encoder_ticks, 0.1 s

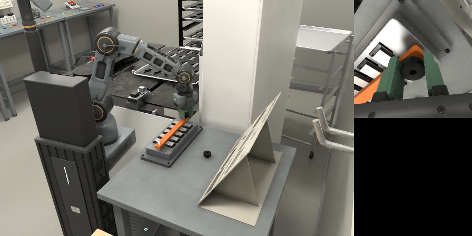R joints 74 10 110 0 60 -125, 166 -384 987, 0 0 -100, 77 -64 0, 30. Torso joints 448. Base. Camera -981 -821 1660, 80 34 -49, 37 -93 -3
2896,2161,3305,2045,2727,630,30,448,0,0,2048

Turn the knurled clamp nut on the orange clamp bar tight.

2895,2164,3301,2046,2730,932,20,448,0,0,2048
